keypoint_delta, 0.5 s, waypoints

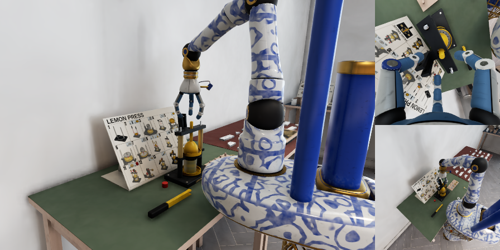R 12 214 1038, -1 100 0, -14 0 -99, 66, tips 0 -39 146, 40 23 146, -33 19 146. Base. Camera 493, 1 24 97, 100 -2 0

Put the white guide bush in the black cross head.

R501468500499500495500500504t500500500i495497500m499501500 B500500500
